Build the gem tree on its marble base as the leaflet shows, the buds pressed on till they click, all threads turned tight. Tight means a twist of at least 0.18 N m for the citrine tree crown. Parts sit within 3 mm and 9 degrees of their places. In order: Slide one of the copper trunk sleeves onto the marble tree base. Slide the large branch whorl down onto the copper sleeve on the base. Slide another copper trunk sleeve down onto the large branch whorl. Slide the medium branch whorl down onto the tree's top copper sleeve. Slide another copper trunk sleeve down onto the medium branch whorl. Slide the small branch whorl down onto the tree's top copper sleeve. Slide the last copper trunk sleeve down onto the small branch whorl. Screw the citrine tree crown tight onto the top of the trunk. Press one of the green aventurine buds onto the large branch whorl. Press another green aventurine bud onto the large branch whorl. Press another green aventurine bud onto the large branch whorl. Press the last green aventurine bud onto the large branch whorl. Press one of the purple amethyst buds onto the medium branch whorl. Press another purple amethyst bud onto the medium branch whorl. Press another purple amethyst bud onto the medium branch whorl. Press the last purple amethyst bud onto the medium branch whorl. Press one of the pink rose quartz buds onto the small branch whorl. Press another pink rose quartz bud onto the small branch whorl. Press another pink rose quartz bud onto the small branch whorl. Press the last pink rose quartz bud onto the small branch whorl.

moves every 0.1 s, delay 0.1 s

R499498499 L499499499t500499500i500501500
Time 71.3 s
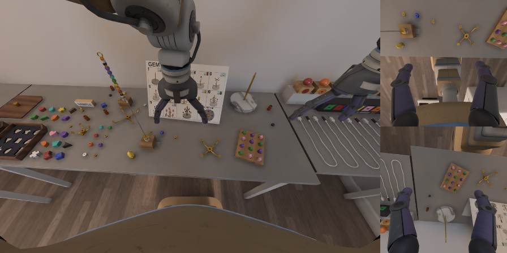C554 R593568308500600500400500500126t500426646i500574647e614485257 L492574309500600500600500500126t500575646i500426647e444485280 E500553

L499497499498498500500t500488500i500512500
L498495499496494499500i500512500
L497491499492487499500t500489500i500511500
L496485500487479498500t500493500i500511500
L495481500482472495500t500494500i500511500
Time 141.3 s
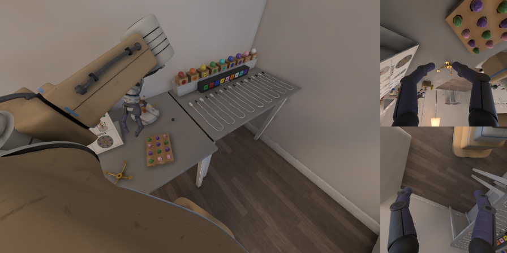C551 R621570245500600500415500553126t500426646i500574647e612487191 L430617330488589455596500473034t500526646i500475647e471524331 E532550

L482517445499460500500
L482518446500461500500
L483517451500466500500
L485515459500472500500
L489511471500481500500
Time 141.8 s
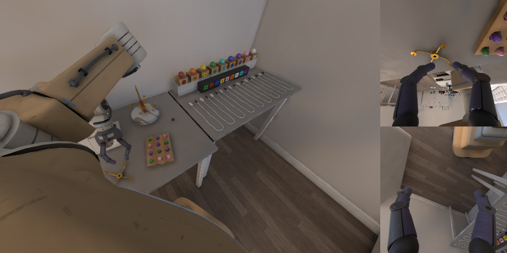C551 R621570245500600500415500553126t500426646i500574647e612487191 L422627303520588458591500542034t500526646i500475647e448533338 E532550

L493506483500489500500
L497502492500495500500
hold
hold
L499499499
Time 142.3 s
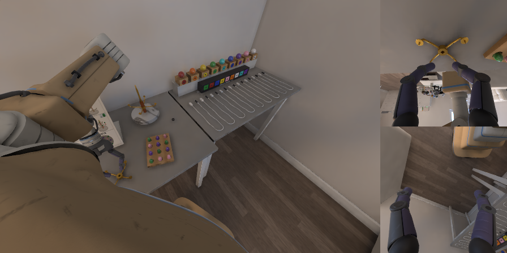C551 R621570245500600500415500553126t500426646i500574647e612487191 L420630297526588461583500555034t500526646i500475647e441535339 E532550

hold
L500502498
L500507498
L500513498
L500517497e495512500
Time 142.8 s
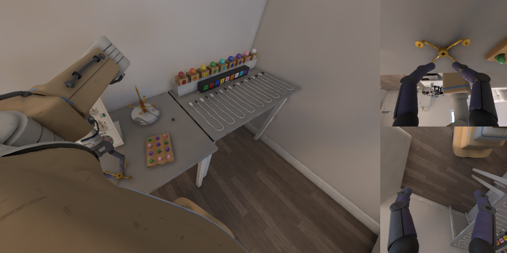C551 R621570245500600500415500553126t500426646i500574647e612487191 L420633296526588461584500555034t500526646i500475647e440538339 E532550

L500518497e497511499
L499516498e499512499
L500511500500501500500e499507500
L500506499e501504500
L500502499
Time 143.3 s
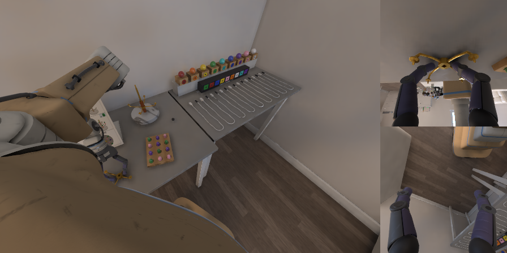C551 R621569245500600500415500553126t500426646i500574647e612486191 L420641296526588460584500554034t500526646i500475647e439543339 E532550

hold
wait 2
L500500500t500496500i500505500
hold
L501500500t500496500
Lt500496500i500505500
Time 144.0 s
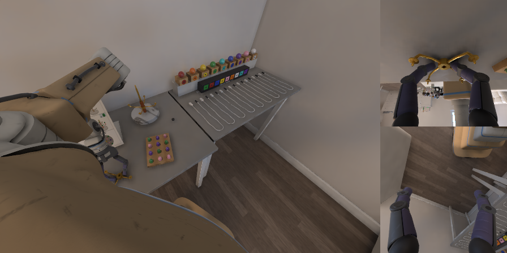C551 R621570245500600500415500553126t500426646i500574647e612486191 L420641296526588460584500554028t500522646i500478646e439544339 E532550

Lt500496500i500505500
Lt500496500
Lt500495500i500505500
Lt500495500i500505500
L499501499t500496499i500507498
Lt500489495i500517493
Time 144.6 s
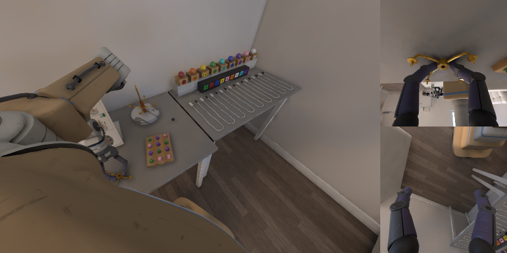C551 R621570245500600500415500553126t500426646i500574647e612486191 L420641296526588460584500554021t500518647i500481647e439543339 E532550

Lt500483492i500527487
Lt500481491i500527487
L499499499
L499496499i500527488
L499491500t500484494i500524490
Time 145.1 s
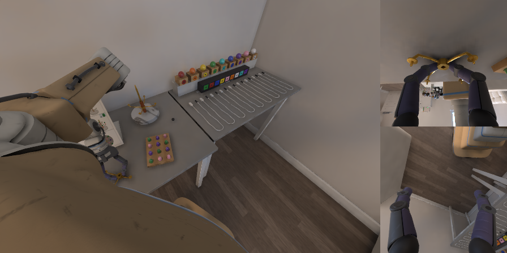C551 R621570245500600500415500553126t500426646i500574647e612486191 L420640296526588460584500554018t500517645i500483646e439543339 E532550

L501481503500504500500t500490497i500516495
L502473507500510500500t500493498i500512496
L504465515500519500500t500491497i500514495
L507460523500529500500t500489495i500517493
L509458531500538500500t500486495i500520492
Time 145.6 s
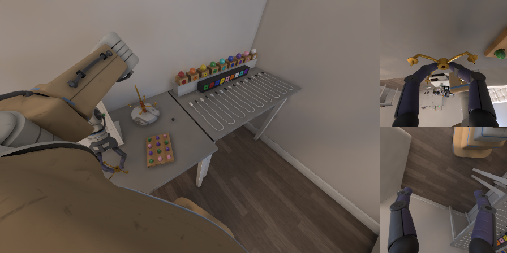C551 R621570245500600500415500553126t500426646i500574647e612486191 L422624304510588455598500522018t500518646i500482646e455531337 E532550

L509458538500544500500t500485493i500522490
L507462541499544500500t500483493i500525489
L506465544499542500500t500481492i500528487e539482476
L504469547500537500500t500482492e526485481
L503472549500533500500e515489487
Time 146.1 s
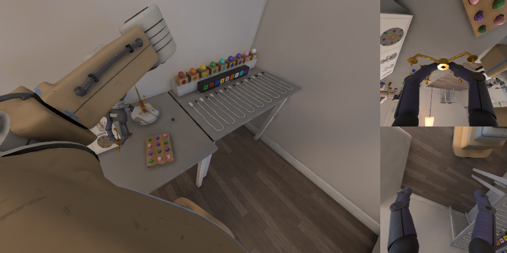C551 R621570245500600500415500553126t500426646i500574647e612486191 L424606326478588459588500453018t500517645i500483646e479519325 E532550

L503474550500529500500
L503475550500526500500
L502475551500525500500
L502476551501524500500
L502478551501524500500
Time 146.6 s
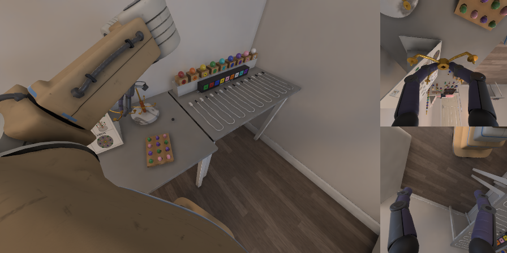C551 R621570245500600500415500553126t500426646i500574647e612486191 L426592355460588474555500416018t500517645i500483646e479515324 E532550

L502480552500523500500
L502483554500522499500
L502487553501520499500
L503491549501517500500e459504517
L502494541501513500500e461509516
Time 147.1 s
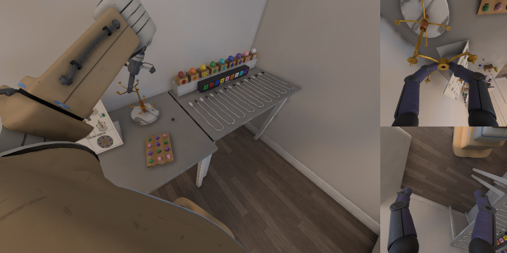C551 R621570245500600500415500553126t500426646i500574647e612486190 L428585384453588490519499402018t500517645i500483646e462514332 E532550

L502495531501510499500
L501497518501506499500
L500498507
Lt500487495i500520492
L500499498t500493498i500512496
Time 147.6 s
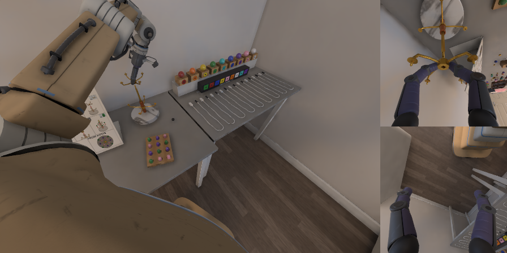C551 R621570245500600500415500553126t500426646i500574647e612486190 L428583394453588495509500400018t500517646i500482646e452518335 E532550

hold
Lt500492497
hold
L498500497
L498502497501501500500
L499503497
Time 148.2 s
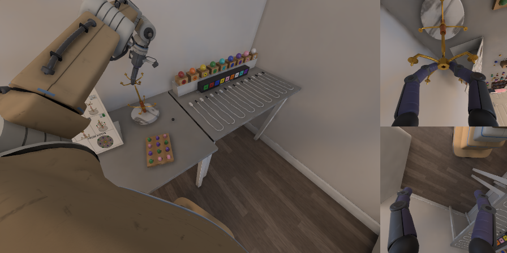C551 R621570245500600500415500553126t500426646i500574647e612486190 L428584394453588496508500400019t500518646i500482646e453518335 E532550

L500504498500500500500
L499506498
L499508498
L499511497
L500512497
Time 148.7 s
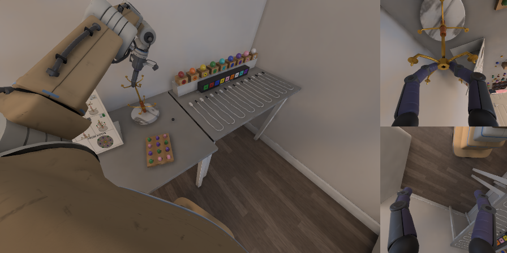C551 R621570245500600500415500553126t500426646i500574647e612486190 L428589394453588496509500400019t500518646i500482646e453521336 E532550

L500511498
L500507498
L499503498
hold
hold
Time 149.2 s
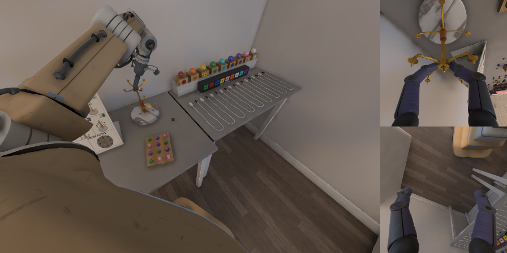C551 R621570245500600500415500553126t500426646i500574647e612486190 L428593394453588496508500400019t500518646i500482646e454523336 E532550

L500517498
L500536498
L499543498
L499540498t500489496i500515494
L499526498t500487495i500518493
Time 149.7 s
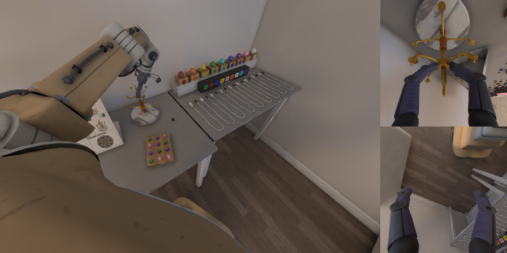C551 R621570245500600500415500553126t500426646i500574647e612486190 L428608394453588496509500400019t500518646i500482646e453534337 E532550

L499512498t500489496i500516494
Lt500491497i500512496
hold
Lt500489496i500515495
Lt500487495i500518493
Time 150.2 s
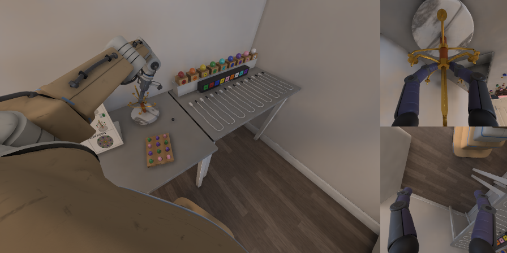C551 R621570245500600500415500553126t500426646i500574647e612486191 L428613394453588496509500400020t500519646i500482646e453537338 E532550

Lt500490496i500515495
Lt500497499i500505499
Lt500501500i500499500
Lt500503500i500497500
Lt500505500i500495500
Lt500507500i500493500
Lt500505500
L500498497i500497500
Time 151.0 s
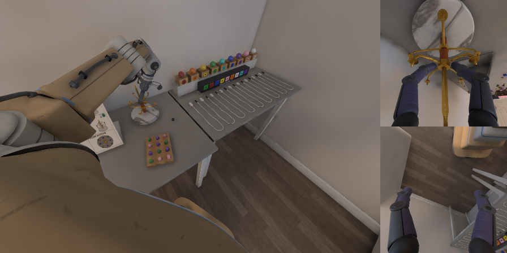C551 R621570245500600500415500553126t500426646i500574647e612486190 L428614394453588496509500400033t500526646i500476647e453537338 E532550

hold
hold
hold
L499495498t500497499i500504499
L500490498t500494499i500509498
L504483497t500498500i500503500
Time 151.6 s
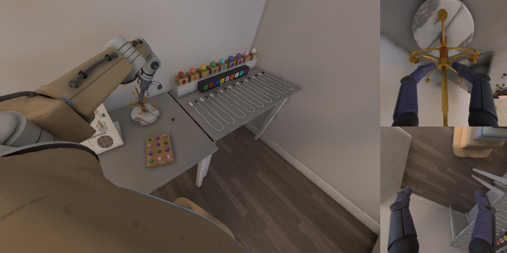C551 R621570245500600500415500553126t500426646i500574647e612486190 L428611394453588496509500400026t500523645i500480645e453536337 E532550

L508479497t500501501i500497501
L513476493500498500500t500503501i500495501
L517476486500496499500
L519477474500493498500
L518480462500489498500
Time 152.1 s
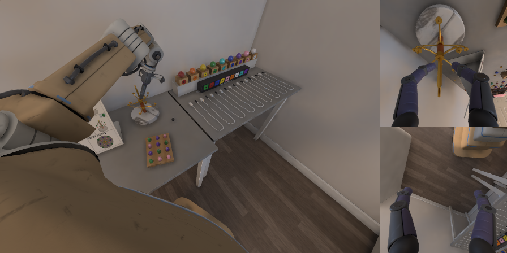C551 R621570245500600500415500553126t500426646i500574647e612486190 L437599386455589493516501401033t500525646i500476646e462525334 E532550

L517483454500486498500
L516484448500483497500e538475475
L513486448500478497500
L510488452500474497500
L506490460500467498500
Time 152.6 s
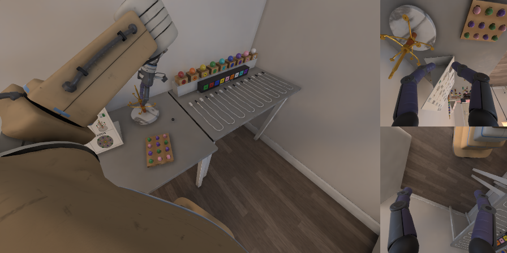C551 R621570245500600500415500553126t500426646i500574647e612486191 L444593364464592482548501412033t500525646i500475646e479512322 E532550

L502492465499460499500
L499493470499456499500
L497494472499453499500
L497494472499452500500e466475502
L498494473500453500500
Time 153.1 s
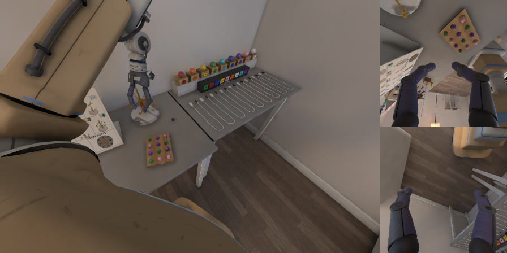C551 R621570245500600500415500553126t500426646i500574647e612486190 L445589345493592461599500484033t500525646i500475646e467499323 E532550

L498493472500453500500
L497493472500453500500
L495493474500453500500
L493492476500453500500
L484491485499453500500e467480488
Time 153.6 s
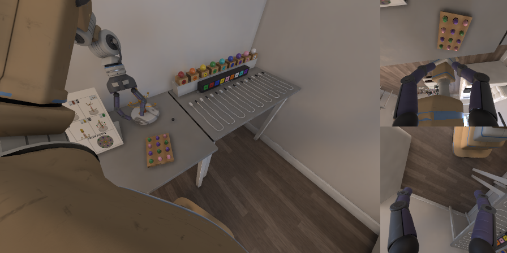C551 R621570245500600500415500553126t500426646i500574647e612486191 L444586333524592469580500560033t500525646i500475646e454486317 E532550

L476490495499454499500
L466490505499454499500
L458489512499454499500
L455488516500454499500
L455488517500454499500e470499493
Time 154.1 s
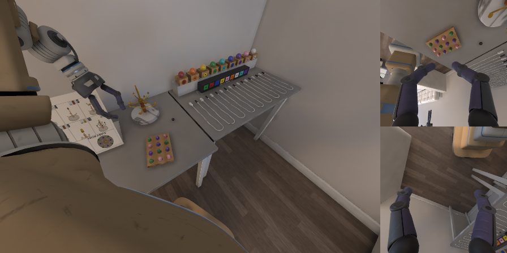C551 R621570245500600500415500553126t500426646i500574647e612486191 L426581338542591498504500600033t500525646i500475646e430479310 E532550

L455488517500453499500e483504501
L456487517501453499500e489504501
L457487517501453499500e493502500
L456487517501453499500e495500498
L455486516502455499500e498501500
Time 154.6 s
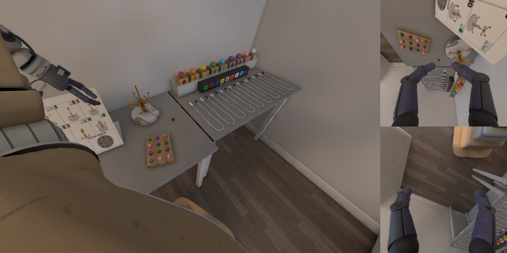C551 R621570245500600500415500553126t500426646i500574647e613487191 L402575349530590532426500567033t500525646i500475646e423481310 E532550

L454485513504458498500e499501501
L453485509505462498500e497503503
L450484507506466499500e494502500
L449484505507469500500e492503500
L448483503507471500500e492505502
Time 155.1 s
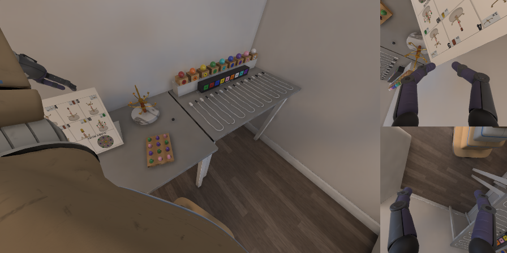C551 R621570245500600500415500553126t500426646i500574647e613486191 L374566355502585552400500503033t500525646i500475646e420482310 E532550

L448482503507472501500
L450483503508472502500
L454484503507474503500
L460486502506478503500
L472489501504484502500
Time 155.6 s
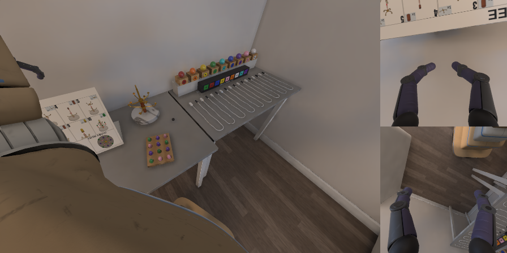C551 R621570245500600500415500553126t500426646i500574647e613486191 L348558357473578556410500457033t500525646i500475646e416483310 E532550

L483493500502490502500
L492496500501495502500
hold
hold
hold
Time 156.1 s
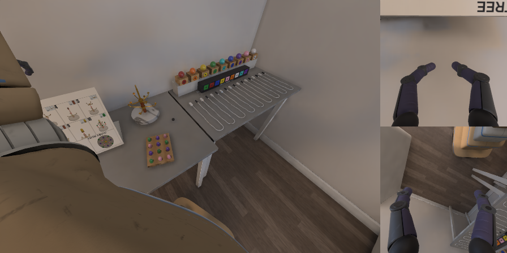C551 R621570245500600500415500553126t500426646i500574647e613486191 L343557358467576555414500448033t500525646i500475646e416484311 E532550

hold
hold
L502498499
hold
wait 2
B498501500
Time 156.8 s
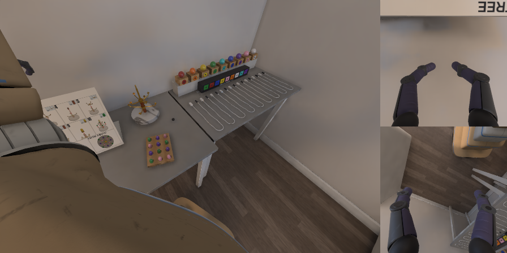C551 R621570245500600500415500553126t500426646i500574647e613486191 L343557358467576555414500448033t500525646i500475646e417484311 E532550

B493505501
B486510503
B479515505
B472520506
B466525506
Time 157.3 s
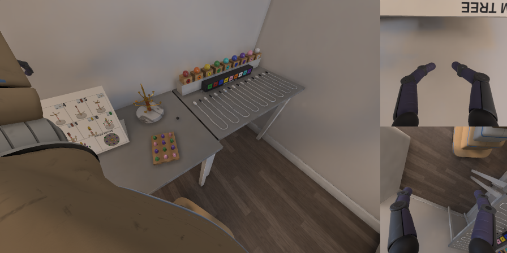C551 R621570245500600500415500553126t500426646i500574647e614486191 L343556357466576555414500448033t500525646i500475646e418484311 E532550

B461528507
B456531509
B452535510
B451536509
B450536509
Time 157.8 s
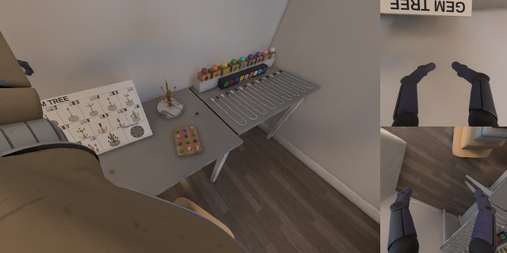C551 R621569245500600500415500553126t500426646i500574647e616486192 L343557358467576555414500448033t500525646i500475646e420484312 E532550

B450536510
B452535510
B453533509
B456531508
B461528507
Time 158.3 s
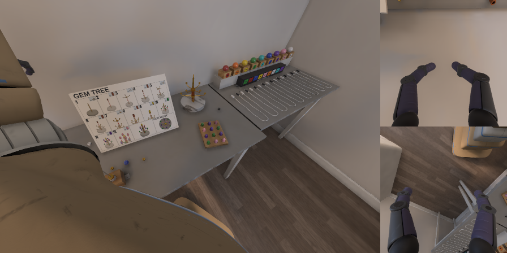C551 R621570245500600500415500553126t500426646i500574647e613487191 L343557358467576555414500448033t500525646i500475646e417484311 E532550

B467524507
B473519506
L502498499500500500500 B479515504
B486510502
L501498499 B494505501
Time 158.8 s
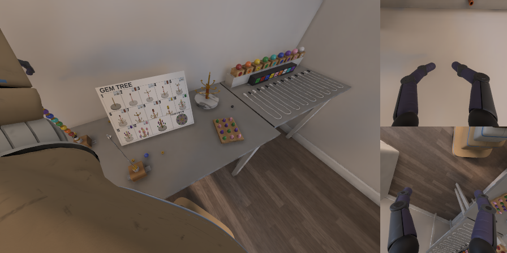C551 R622570245500600500415500553126t500426646i500574647e613487192 L344557358467577555414500449033t500525646i500475646e418484311 E532550

hold
hold
hold
hold
hold
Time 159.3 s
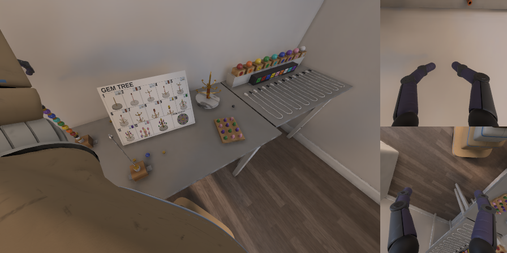C551 R621570245500600500415500553126t500426646i500574647e612486191 L343557358467577555414500448033t500525646i500475646e416484311 E532550

hold
hold
L497501496t500501500i500499500
L491505491
L484513487500499500500
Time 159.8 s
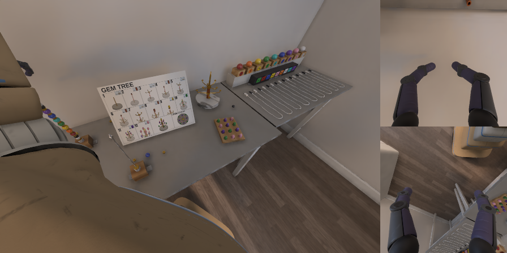C551 R621570245500600500415500553126t500426646i500574647e612486191 L341558356467577555414500448034t500526646i500475647e414485310 E532550

L480521484500498500500e481515504
L476531484500497500500e479527514
L476538485500495500500e478533516
L477543488501494501500
L480544492501494501500
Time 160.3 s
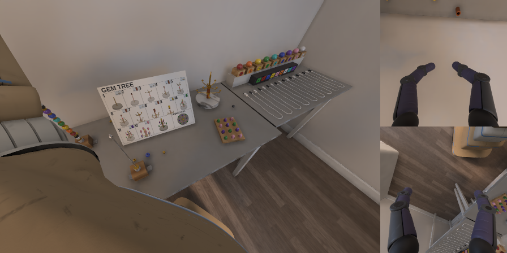C551 R621569245500600500415500553126t500426646i500574647e613486191 L328579349463577552419500442035t500526646i500475647e403498315 E532550

L482545495500495500500
L482548497500495500500
L482547499
L482547499
L482548500500501501500
